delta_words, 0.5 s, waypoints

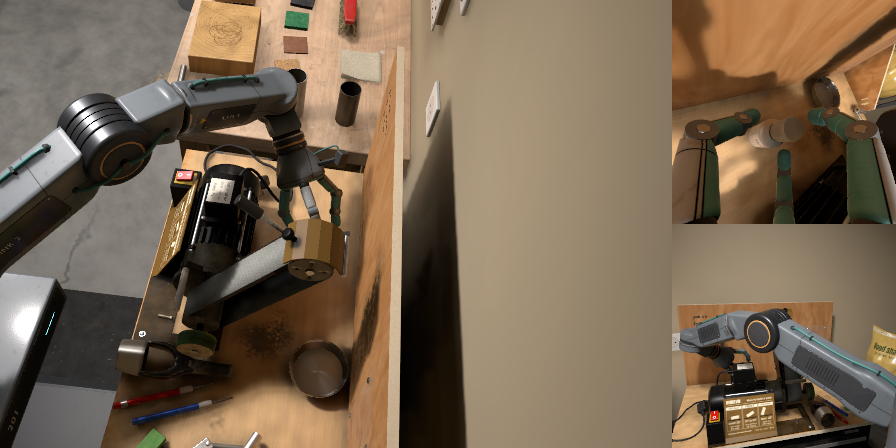R 79 902 585, 39 64 -66, -79 -13 -60, 62, tips 0 -39 147, 34 20 147, -34 20 147. Camera 1015, 10 83 55, 99 -12 0

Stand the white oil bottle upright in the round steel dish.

R right 0 close 18t500509500i491495500m509495500
